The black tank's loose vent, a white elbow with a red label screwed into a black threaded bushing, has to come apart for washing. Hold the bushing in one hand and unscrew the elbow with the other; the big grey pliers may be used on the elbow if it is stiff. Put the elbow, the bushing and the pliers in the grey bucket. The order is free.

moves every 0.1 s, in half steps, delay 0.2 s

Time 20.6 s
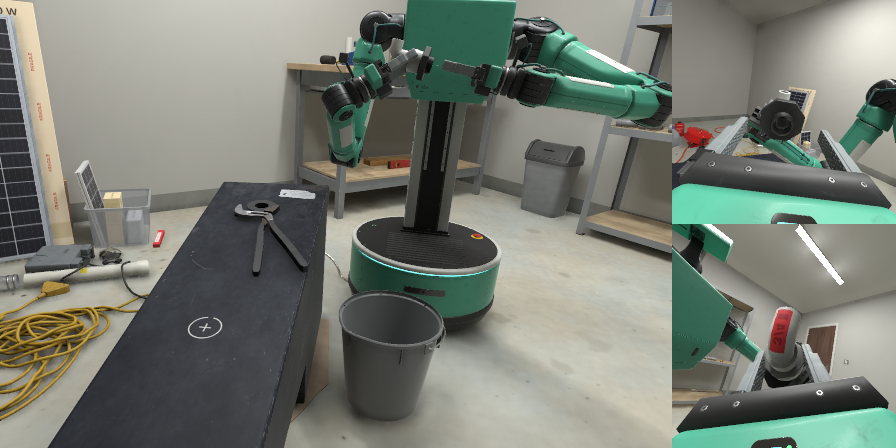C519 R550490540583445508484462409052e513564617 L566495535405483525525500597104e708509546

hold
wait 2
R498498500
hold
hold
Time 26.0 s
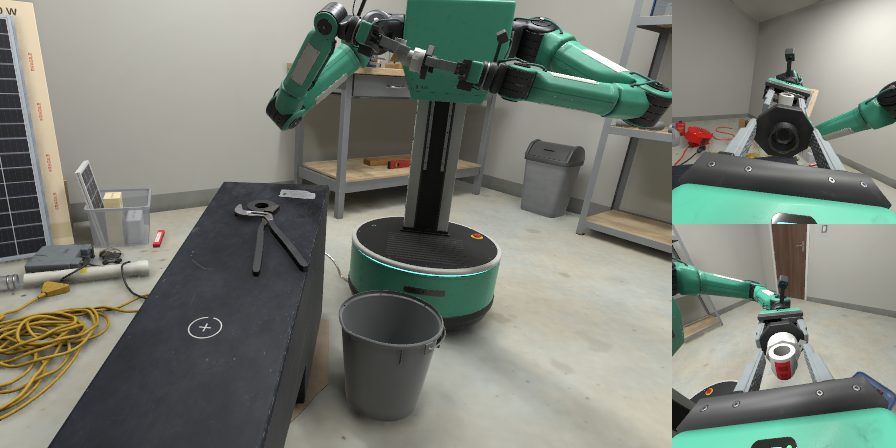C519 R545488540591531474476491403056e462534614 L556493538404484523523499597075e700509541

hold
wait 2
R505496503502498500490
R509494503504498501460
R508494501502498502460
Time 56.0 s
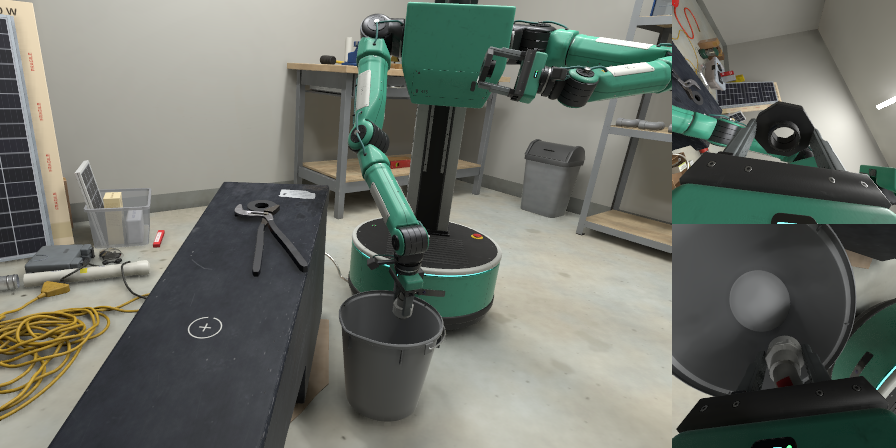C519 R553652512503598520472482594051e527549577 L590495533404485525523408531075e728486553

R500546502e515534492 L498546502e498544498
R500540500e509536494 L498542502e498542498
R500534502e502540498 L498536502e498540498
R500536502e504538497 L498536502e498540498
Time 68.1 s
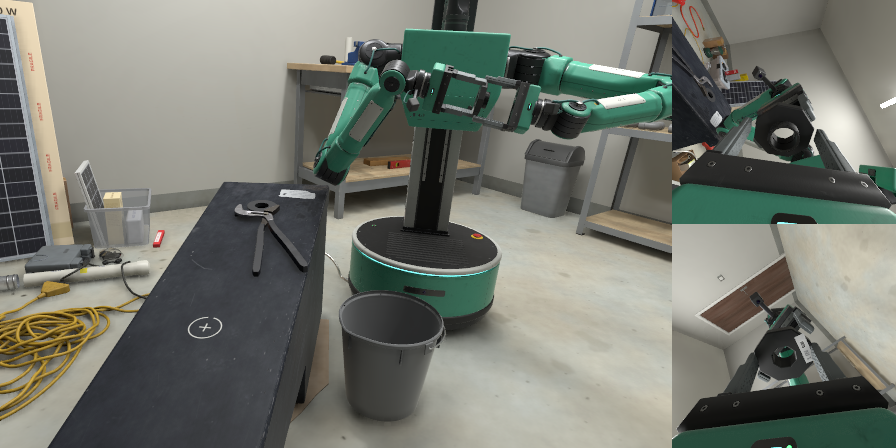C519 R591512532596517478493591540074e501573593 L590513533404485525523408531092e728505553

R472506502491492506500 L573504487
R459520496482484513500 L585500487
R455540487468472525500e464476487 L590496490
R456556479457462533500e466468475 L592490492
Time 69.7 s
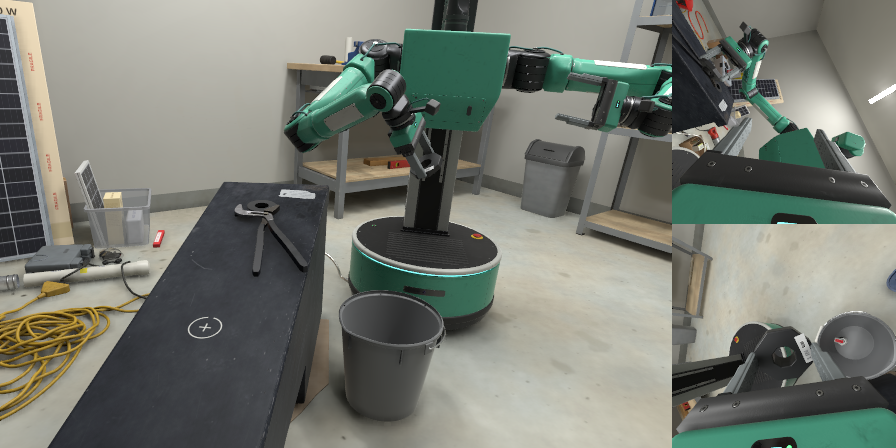C519 R559555516553581524470545416074e480544575 L640508528404485525523408531092e749496585

R456568475470432527500e500456472
R455566473474430526500
R458566474478430526500
R458566474480430527500
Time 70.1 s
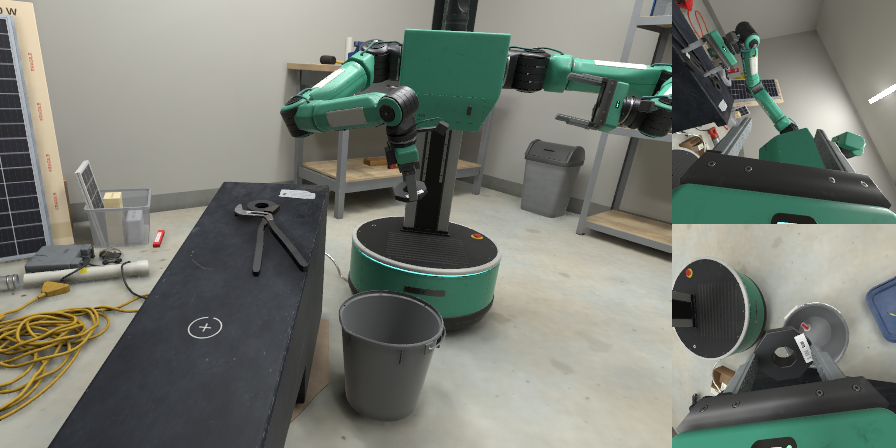C519 R549570511524594523510522403074e478533570 L640508528404485525523408531092e749496585

R457568472480428529500 L500498502
R461572474484434527500
R470584478487446522500
R482584489490460516500
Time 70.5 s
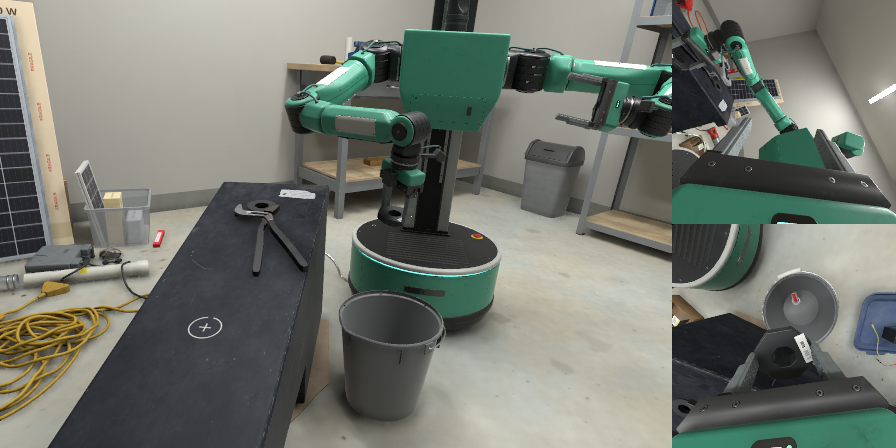C519 R540585505494599515554516417074e481530566 L640508528404485525523408531092e749496585

R491566495493478507500
R498540500496490503500
R500516500
hold
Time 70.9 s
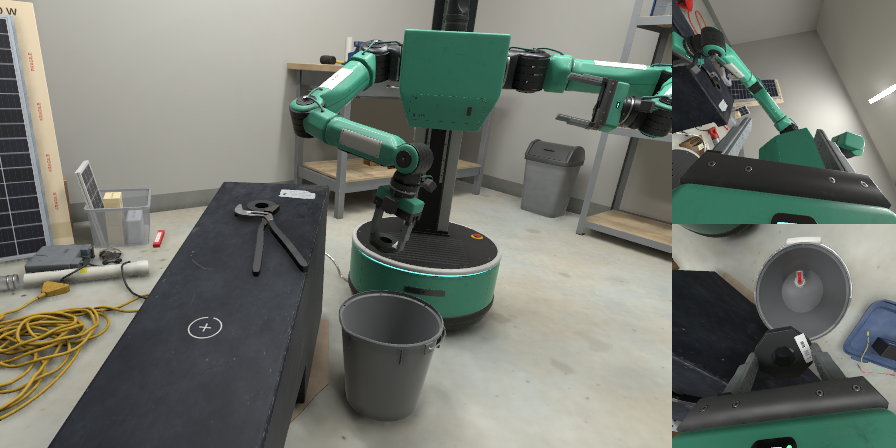C519 R537601502481598506571518432074e483532565 L640508528404485525523408531092e749496585

hold
hold
R498520502
R498544500500498500500
R500570498500496502500
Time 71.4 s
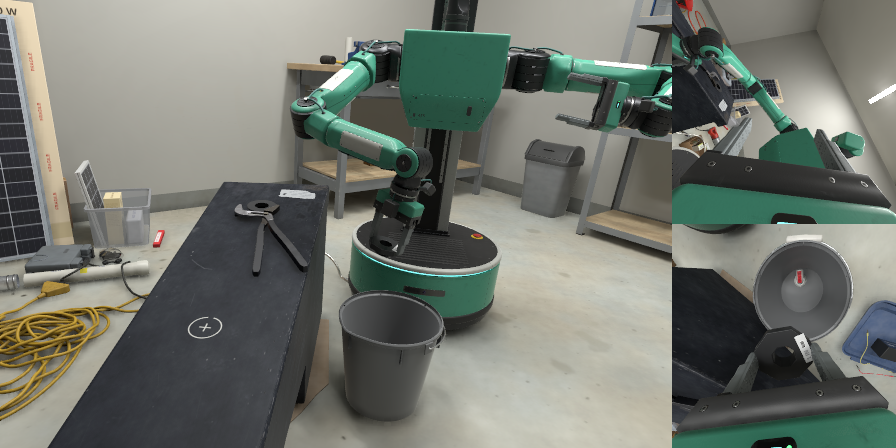C519 R537602502481598506571518432074e484533565 L640508528404485525523408531092e749496585

R499586496500496502500
R497596496498496500500
R499600496498496500500
R499600494498496500500
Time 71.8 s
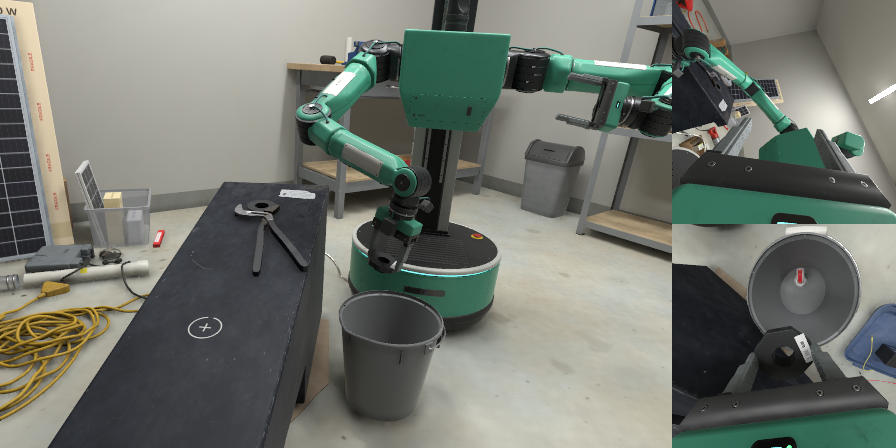C519 R537616501480598506573519434074e488538565 L640508528404485525523408531092e749496585

R499600496498496500500e554546506
R500598498498496500500e558546509
R500598500
R500596500
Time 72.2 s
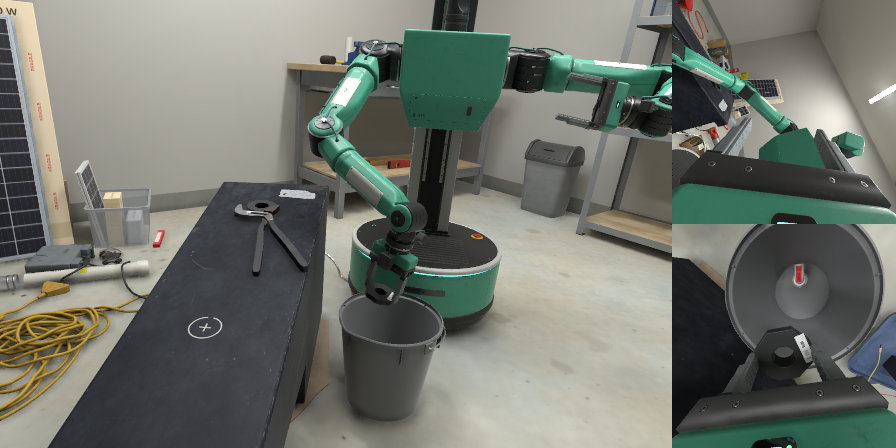C519 R536637500479598505574519436074e497547566 L640508528404485525523408531092e749496585

R500590500
R500570502
R500548502
R500524500
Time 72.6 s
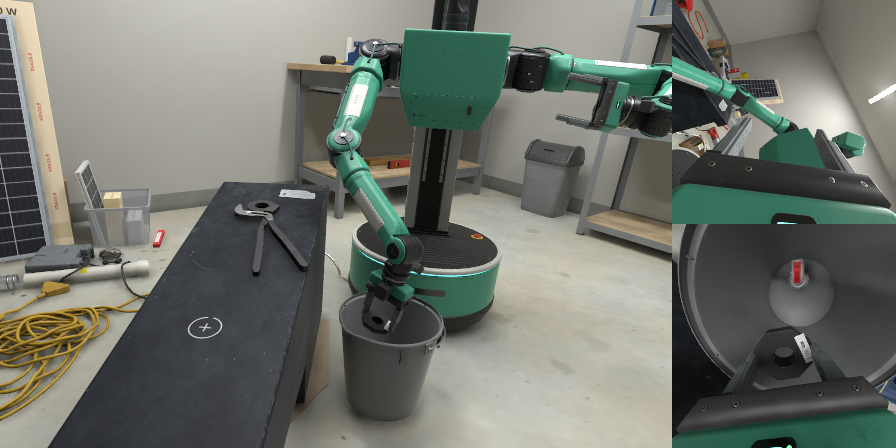C519 R536658500479598505575519437074e512555568 L640508528404485525523408531092e749496585

R500506500500500500500
hold
hold
R500498502
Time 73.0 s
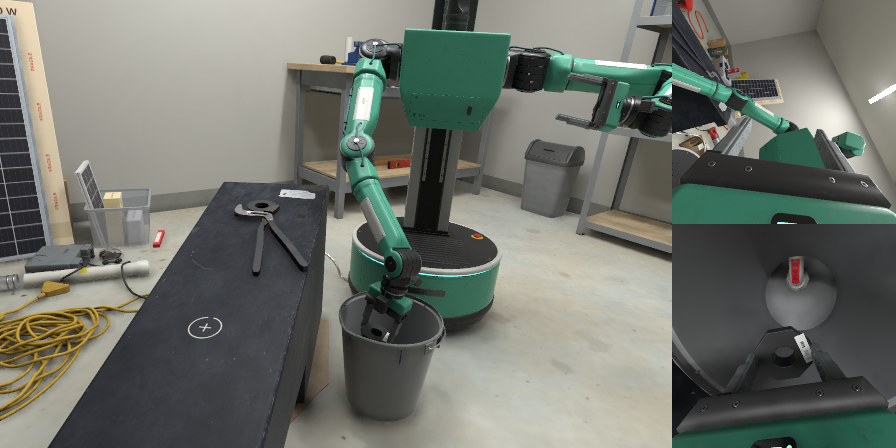C519 R536665500479598504575519437074e519557568 L640508528404485525523408531092e749496585

R500504502e504508499 L498504502e499504496
R500514502e504518499 L498514502e499514496
R500526500e504530499 L498526502e499528496
R498534500e504540499 L498536500e499540496
R500544500e512544500 L498544502e497546496
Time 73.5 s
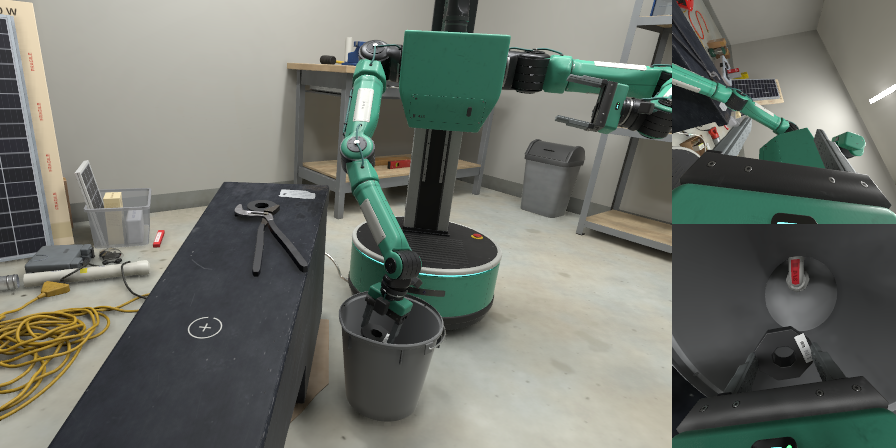C519 R537667500479598505575519437074e519559568 L640510528404485525523408531092e749497585

R498554502e524546500 L498554502e497546494
R500548502e520544499 L498548502e497544496
R500538502e506542499 L498538502e499542496
R500534500e502540500 L498536502e500540498
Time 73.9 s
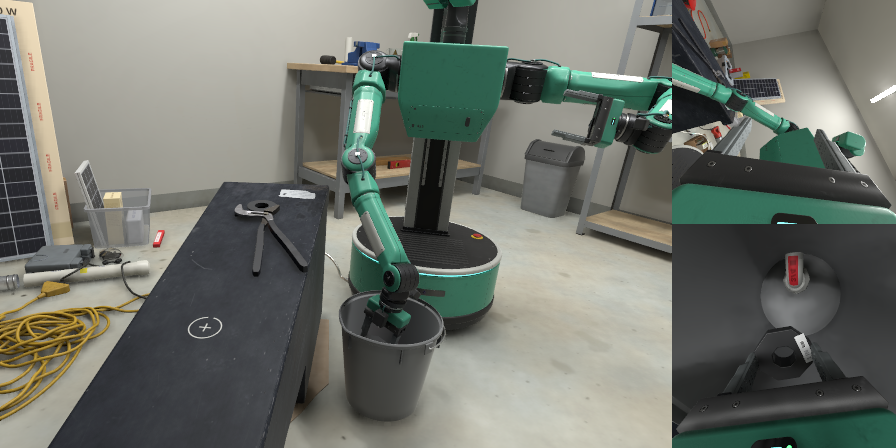C519 R536676500479598505575519437074e522568568 L640520528404485525523408531092e749506585

R500536500e502540500 L500538502e500540498
R500538500e504542499 L500540502e499542496
R500540500e506542499 L498540502e499544496
R500542502e506544499 L498540502e499544496
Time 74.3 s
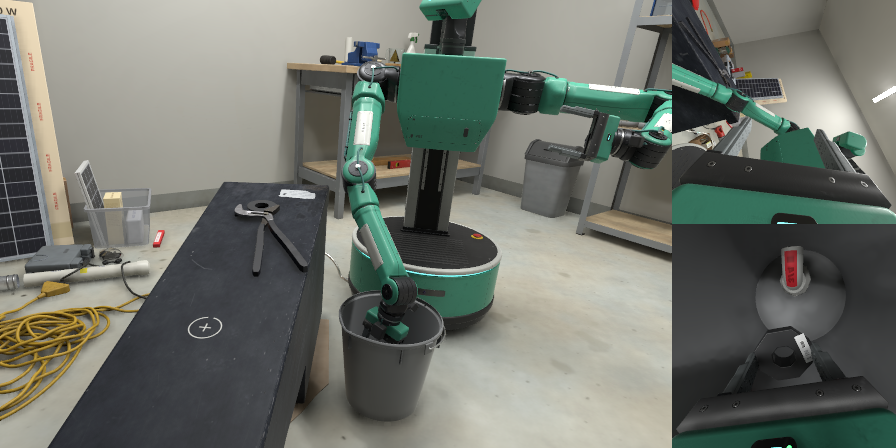C519 R536685500479598505575519437074e522576568 L640529528404485525523408531092e749514585

R500542502e504544499 L498542502e499544496
R500540502e502544500 L498540502e499544496
R500538500e502544500 L498540500e500544498
R500540500e504544499 L498540500e500546498
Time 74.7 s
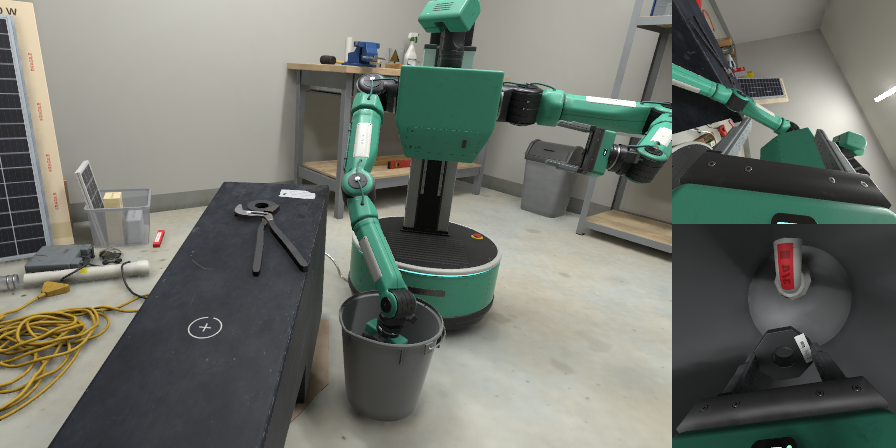C519 R536694500479598505575519437074e522586568 L640538528404485525523408531092e749523585

R500542502e506544501 L500544502e500546498
R500540502e506542501 L500540502e500542498
R500536500e502540500 L500536502e500540498
R500534500e498542498 L498534502e500542498
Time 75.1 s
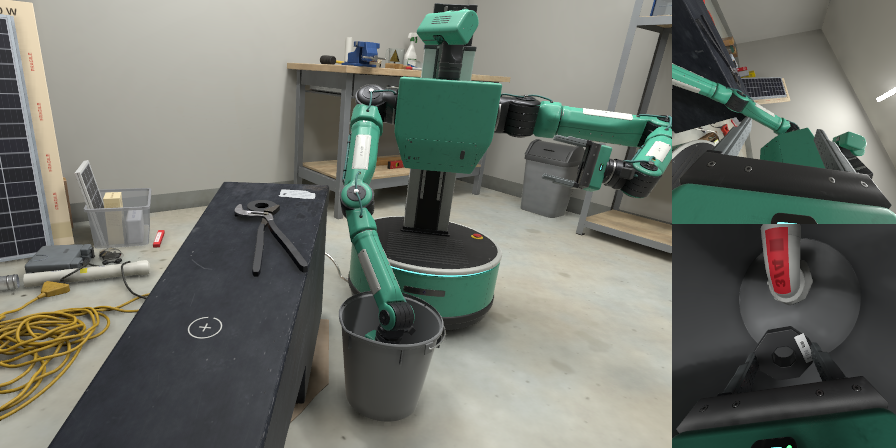C519 R536704500479598505575519437074e522595568 L640547528404485525523408531092e749533585

R498530500e488540500 L498530502e500542498
R498520502e488532500 L498522502e500532498
R498508500e496516499 Le500516498
hold
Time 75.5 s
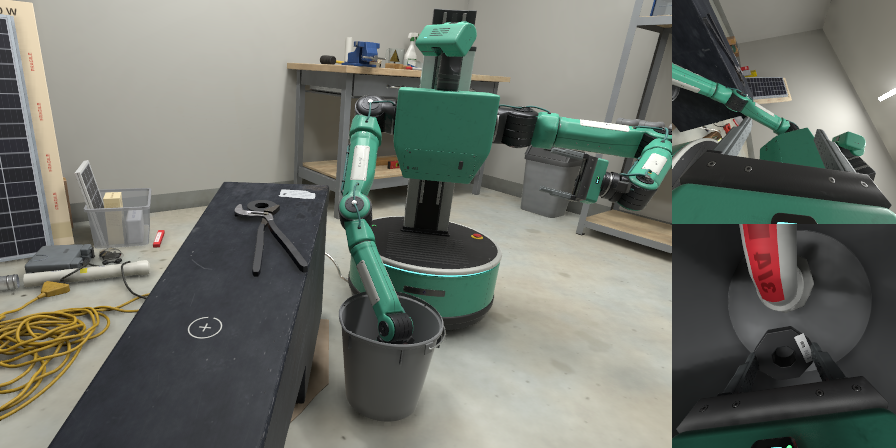C519 R537711500479598505575519437074e521603568 L640555528404485525523408531092e749541585

hold
hold
R500498500 L498500500
hold
hold
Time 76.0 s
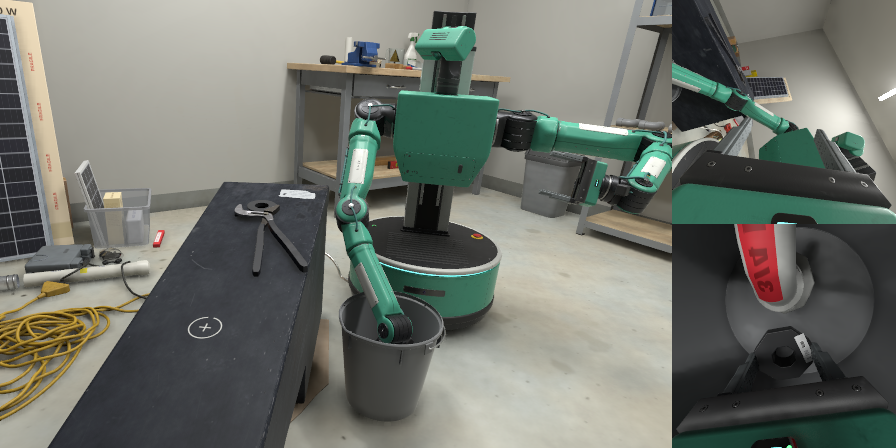C519 R536712500479598505575519437074e519605568 L640556528404485525523408531092e749543585

hold
R500498502500500500513
hold
hold
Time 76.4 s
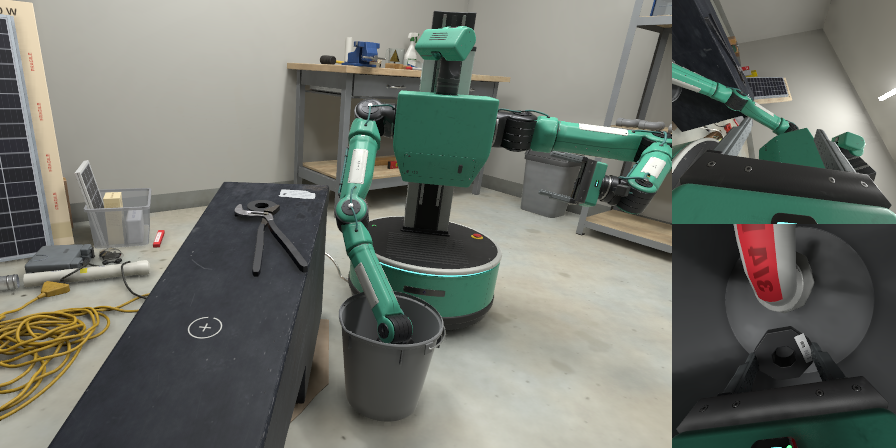C519 R536712500479598505575519437076e519605568 L640556528404485525523408531092e749543585

hold
R500498500
R500492500e506494499 L500492502e500494498
R500480500e506482499 L500480502e500482498
R500468500e506470501 L498468502e499470496
R500458500e502462500 L498458502e499462496
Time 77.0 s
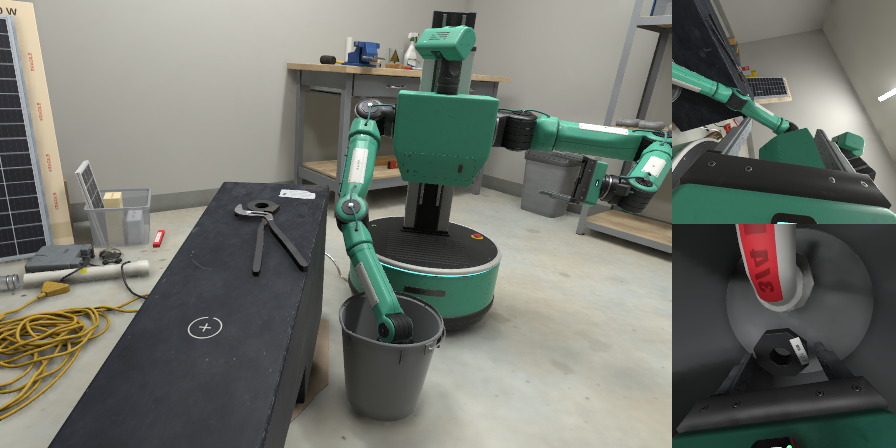C519 R537711500479598505575519437087e519605568 L640555528404485525523408531092e749543585

R500448502e492458499 L498448500e500460498
R498448500e492456499 L498448500e500460498
R498454500e500458500 L498454502e500460498
R500458500e504460501 L500458502e500460498
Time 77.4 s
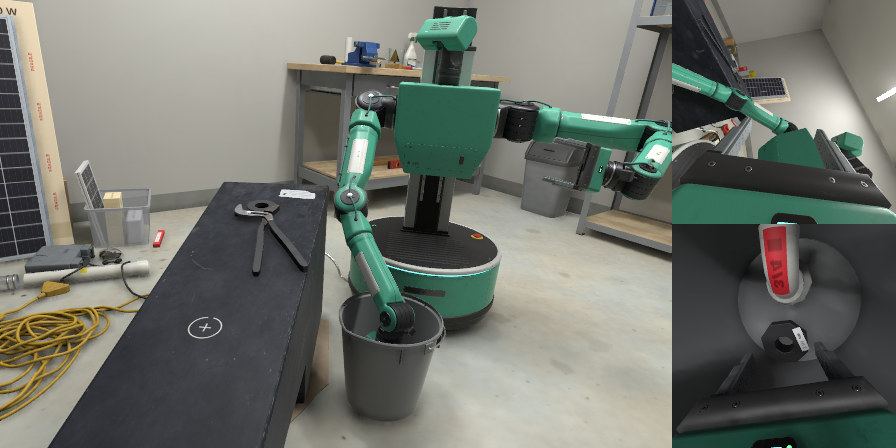C519 R537702500479598505575519437087e517597568 L640546528404485525523408531092e749535585

R500460502e506462501 L500460502e499460496
R500458502e504460501 L498460500e499460496
R500456500e504458499 L498456500e499460496
R498458500e504460499 L498456502e500460498
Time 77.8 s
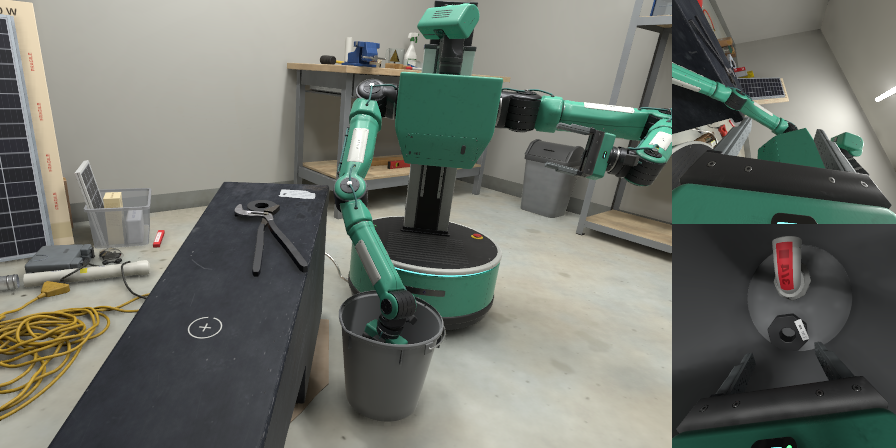C519 R537693500479598505575519437087e517588568 L640537528404485525523408531092e749527585

R498460500e506462501 L498460502e500462498
R500460502e506460501 L498460502e499462496
R500458502e506458499 L498458502e499460496
R500458500e506458499 L498458502e499458496
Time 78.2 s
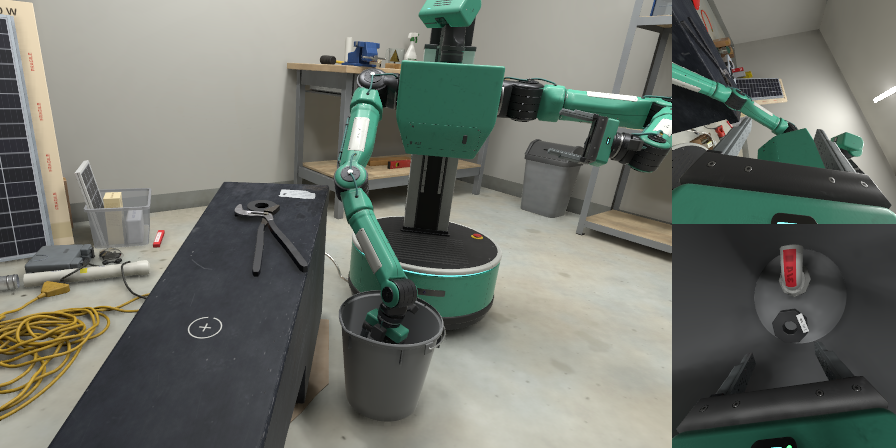C519 R536684500479598505575519437087e517580568 L640529528404485525523408531092e749518585

R500456500e504460499 L498458502e500460498
R500456500e504462501 L500458502e500462498
R498458502e504460501 L500458502e500460498
R498460502e508460501 L498458500e499460496
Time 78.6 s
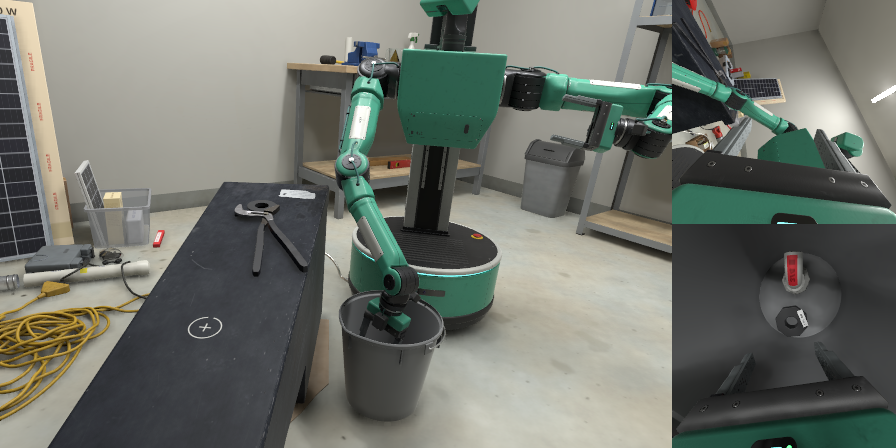C519 R537676500479598505575519437087e517571568 L640520528404485525523408531092e749510585

R500462500e514460500 L498462500e497460494
R500472500e522466501 L498474502e497464494
R500486502e516482499 L498486502
Re508496501 L498494502
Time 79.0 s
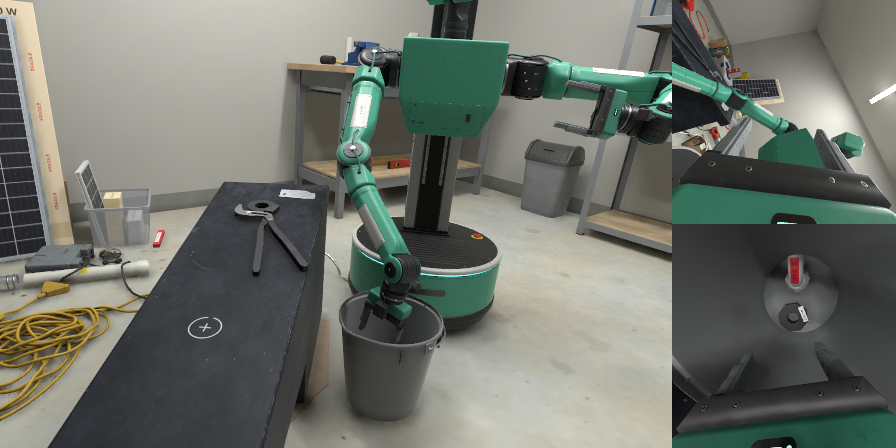C519 R536668500479598505575519437087e517562568 L640512528404485525523408531092e749501585

hold
hold
hold
hold
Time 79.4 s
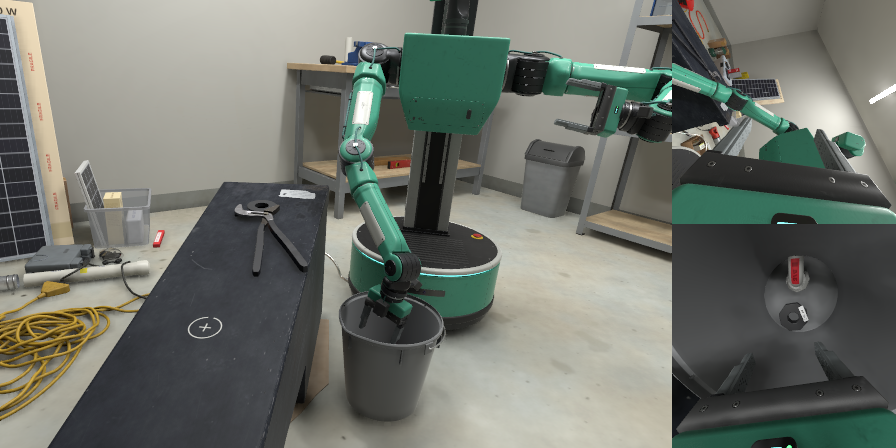C519 R536667500479598505575519437087e519560568 L640511528404485525523408531092e749498585

R500492500
R500472502
R498448502
R496418501
R496396501500502498508
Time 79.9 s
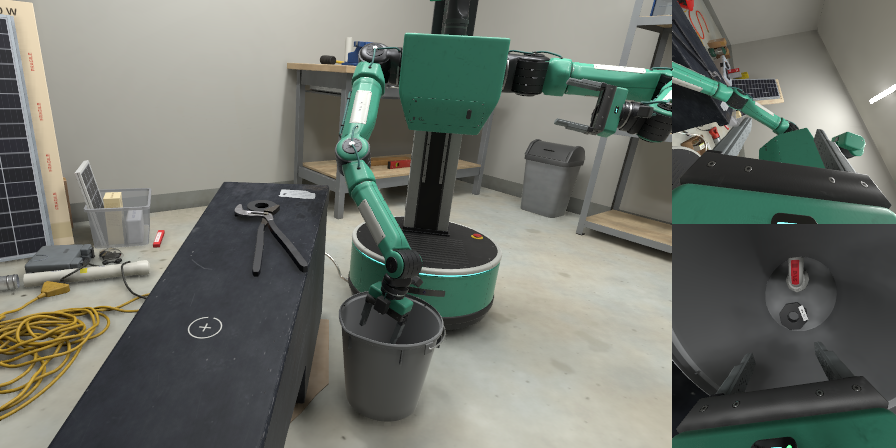C519 R537664500479598505575519437087e516560568 L640511528404485525523408531092e749498585

R488384504499508496500
R479384509499516492500
R468386513496526488500
R460388516496532485500
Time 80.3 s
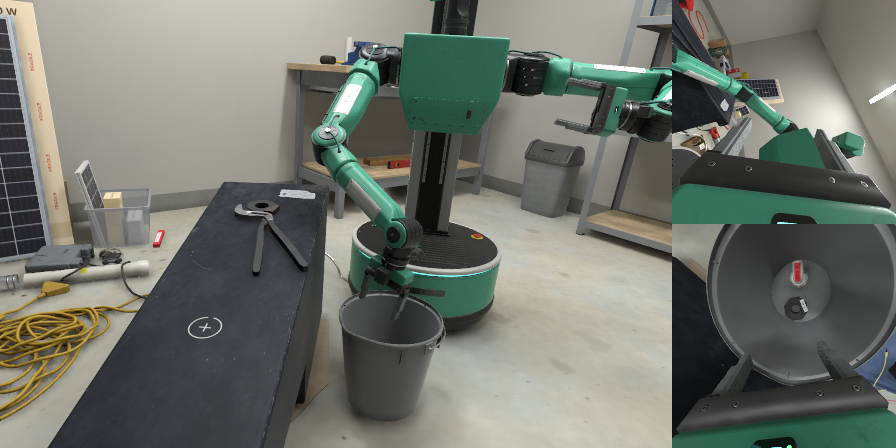C519 R535642500481598504573517434095e499552567 L640511528404485525523408531092e749498585

R456390517495538483500
R456390517495542483500e419470541
R456390517493546481500e425474548
R456390517493550479500
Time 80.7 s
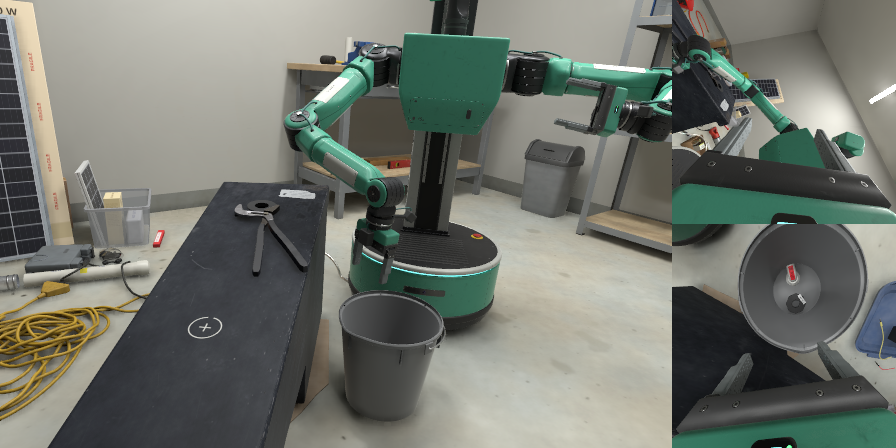C519 R527619504492600503556507418095e479543573 L640511528404485525523408531092e749498585

R458394515492554475500
R460398514492556475500
R459406512492558475500
R459414512490558473500
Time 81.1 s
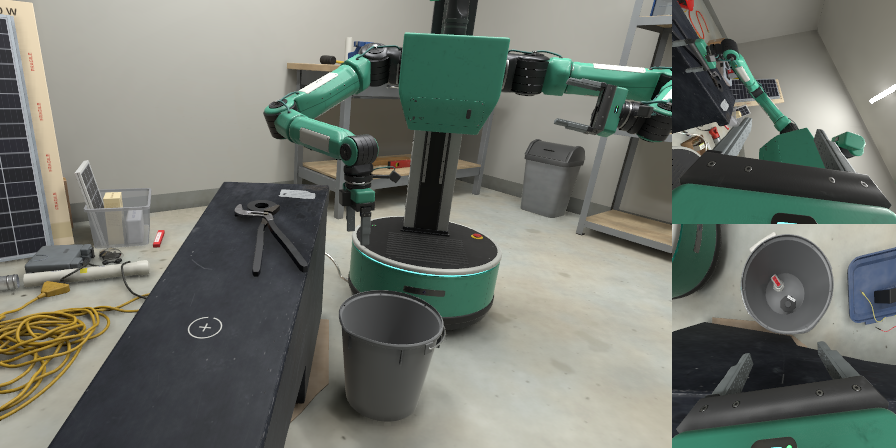C519 R518597507508600497523495403095e463537584 L640511528404485525523408531092e749498585

R454426513490558473500
R444438517490558473500
R434454518490558475500
R425470524490558475500
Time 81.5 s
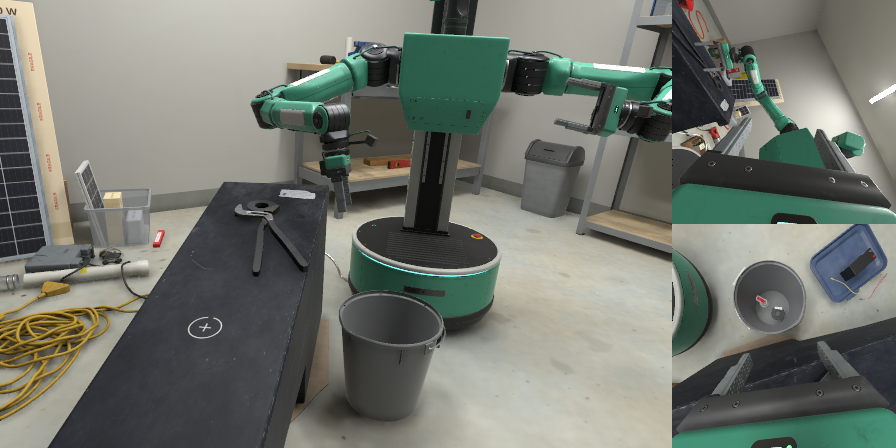C519 R509579510522596482479487403095e451532598 L640511528404485525523408531092e749498585

R415484527490558475500
R407496529490558473500
R401508530490556475500
R396514533490556475500
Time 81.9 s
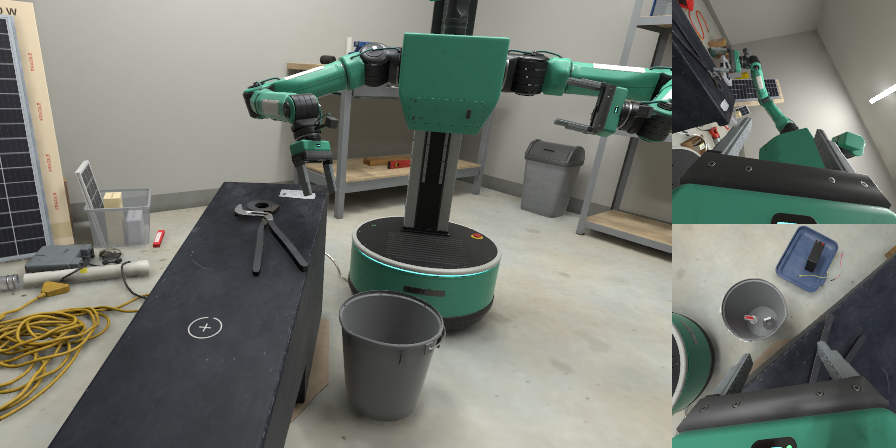C519 R493574515528589464438488422095e441528617 L640511528404485525523408531092e749498585

R398514532490556475500
R404514531490552477500
R421512527493542483500
R442508519494530489500
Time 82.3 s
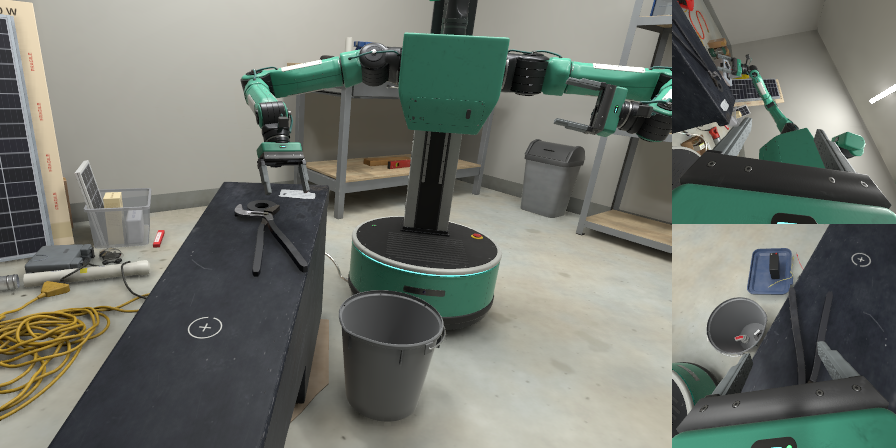C519 R471577521526581447411498454095e435518638 L640511528404485525523408531092e749498585

R471502511497516494500
hold
R500498500500500500500
hold
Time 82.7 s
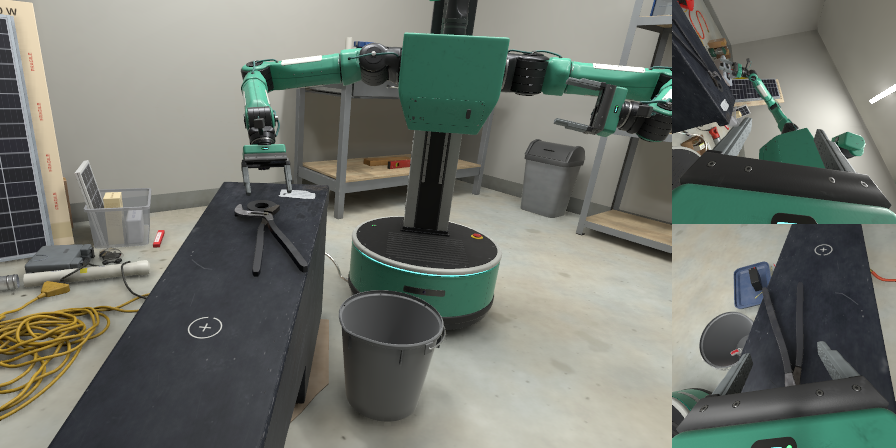C519 R461578524521577440404504471095e434511646 L640511528404485525523408531092e749498585

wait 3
R502500502
R504500501
hold
hold
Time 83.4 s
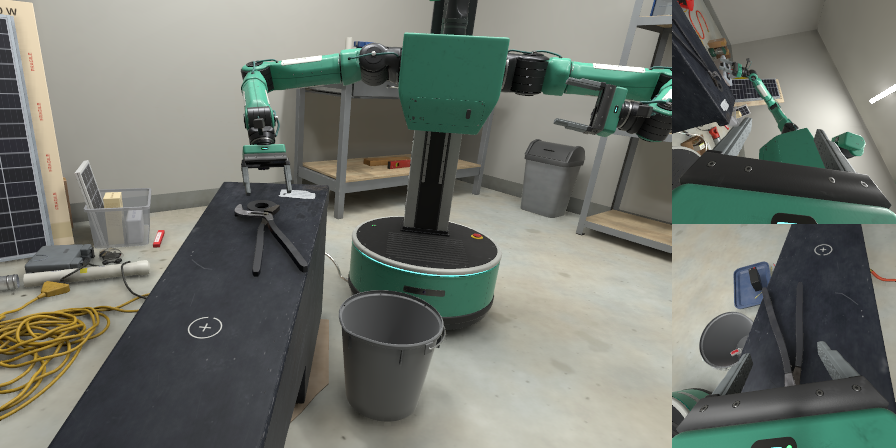C519 R461578524521577440404504471095e434511646 L640511528404485525523408531092e749498585

hold
R501518492500500500493
R501540482
R502558473
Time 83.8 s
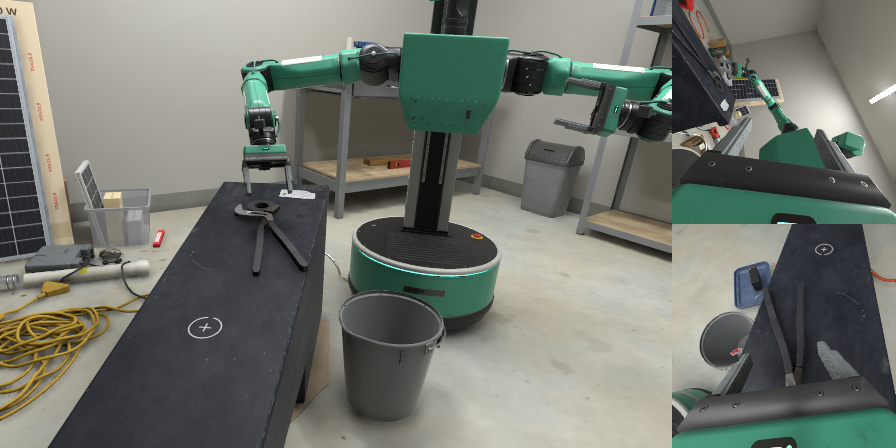C519 R461579524521577440404504471095e434511646 L640511528404485525523408531092e749498585

R502560471498498500500
R502556473
R503548479
R502536488
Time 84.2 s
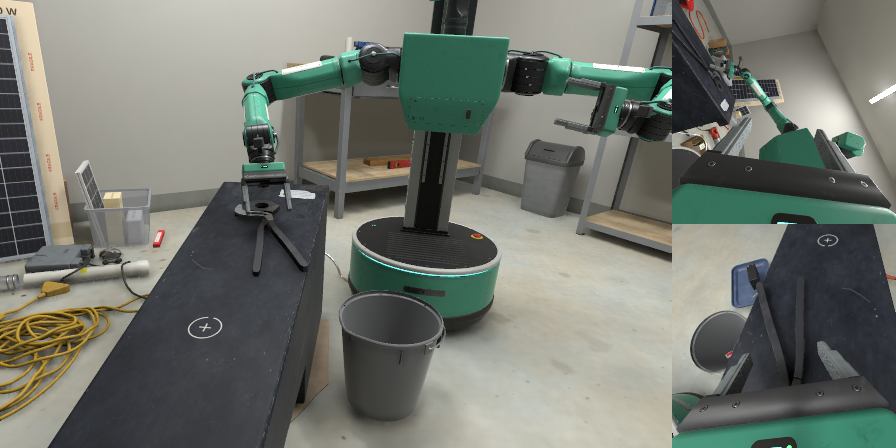C519 R462591518522577440405504470090e436521640 L640511528404485525523408531092e749498585

R501528494
R501524496500500500500
R501524496
R504522497e504510487
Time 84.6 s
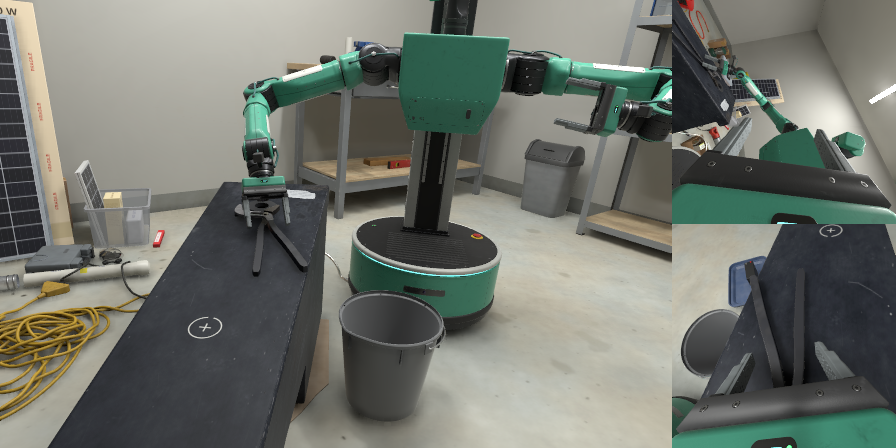C519 R462599516522577440405504470088e438527637 L640511528404485525523408531092e749498585

R504520497
R502510498
R500504500
R500504502
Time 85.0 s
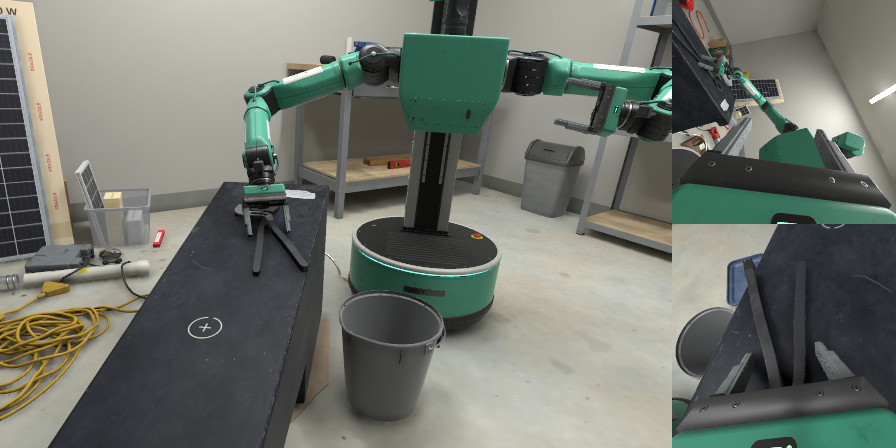C519 R462603515522577440405504470088e439530635 L640511528404485525523408531092e749498585

hold
R500504502500500500460
R500504502500500500460
R500504502502500500460
R498504500502500500460
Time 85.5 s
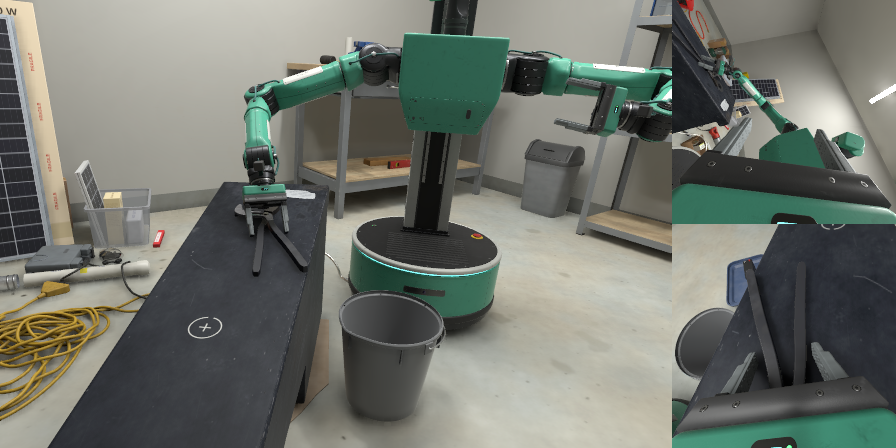C519 R463603515522577440405503470068e439530635 L640511528404485525523408531092e749498585

R498504502500500500490
R499504504500498500490
R499504504502496500490
R499504504502496500490
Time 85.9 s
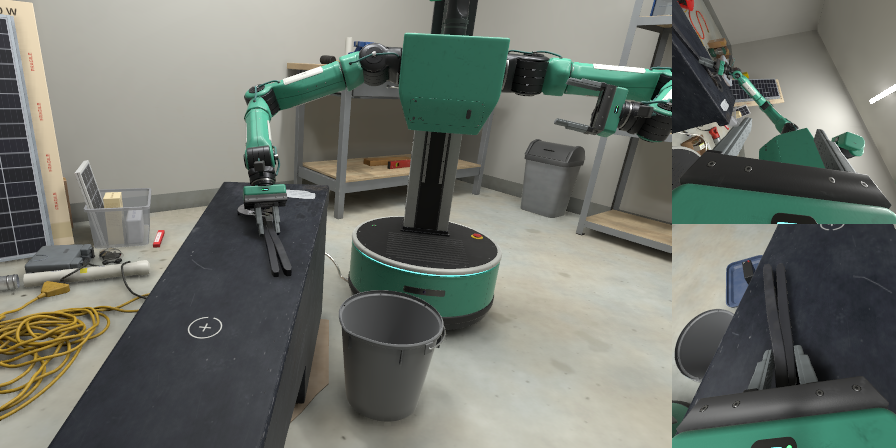C519 R463603514521576439404504471030e439530635 L640511528404485525523408531092e749498585

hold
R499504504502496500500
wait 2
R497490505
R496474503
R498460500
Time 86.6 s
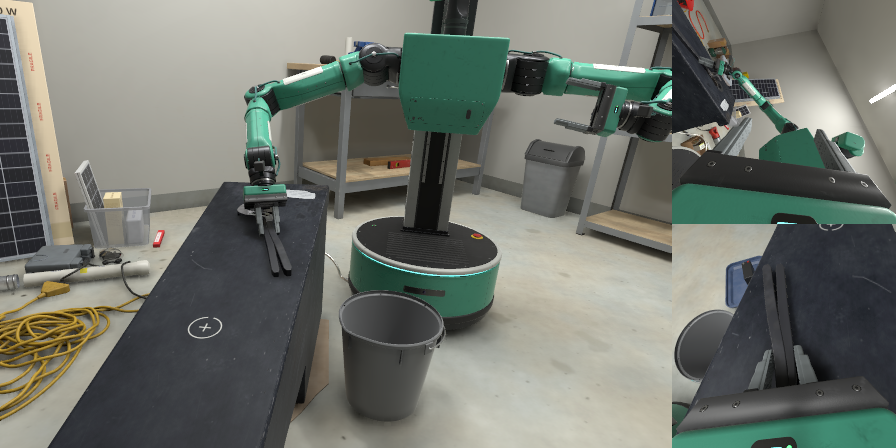C519 R463603514521576439404504472030e439530635 L640511528404485525523408531092e749498585

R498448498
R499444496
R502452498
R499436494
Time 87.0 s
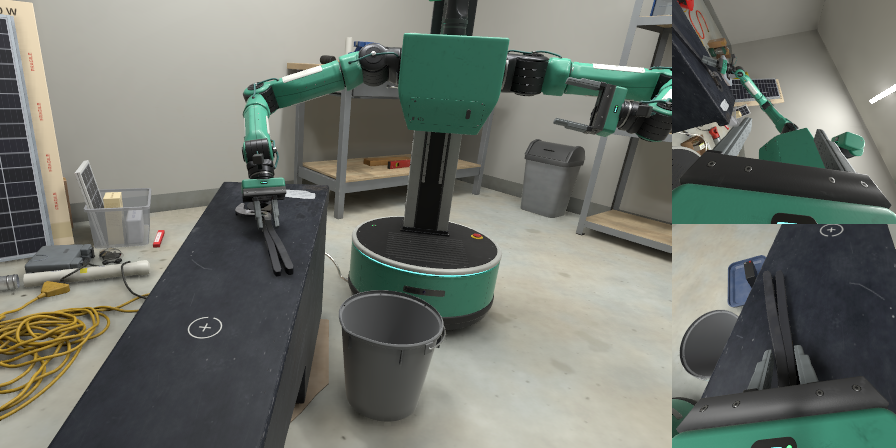C519 R462597514522577440405504470031e438527635 L639511528404485525523408531092e749498585

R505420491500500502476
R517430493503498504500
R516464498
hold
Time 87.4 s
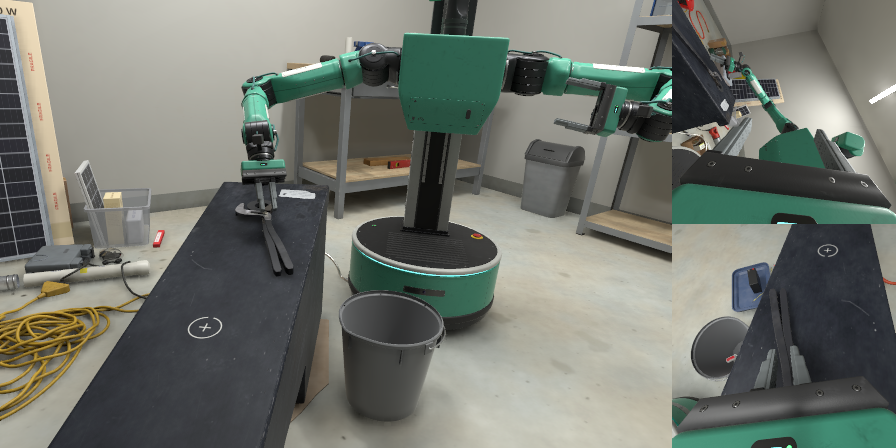C519 R463584513522577440405503470010e437523636 L640511528404485525523408531092e749498585

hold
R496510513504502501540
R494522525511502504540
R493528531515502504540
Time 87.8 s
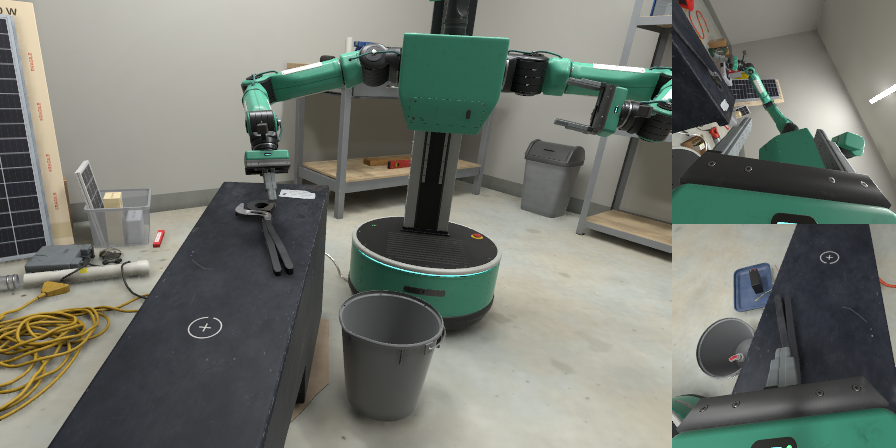C519 R465580512521578441405503469000e436522635 L640511528404485525523408531092e749498585

R491528532515504504540
R491526532515504504524
R494522527513502504500
R497514517
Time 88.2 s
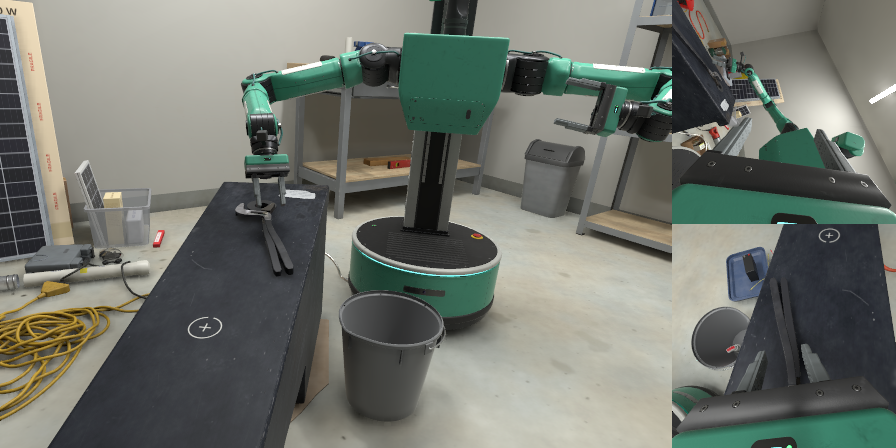C519 R463585518518584448404503471060e436521636 L640511528404485525523408531092e749498585

hold
hold
hold
R500514490500500500492
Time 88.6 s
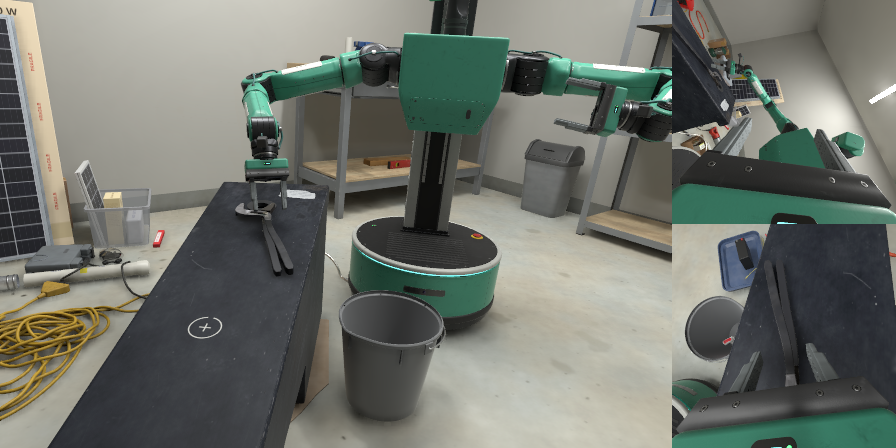C519 R462589521516587453404503473064e436521637 L640511528404485525523408531092e749498585

R499532480502498500500
R500540476
R499534480500498500500
R500526488
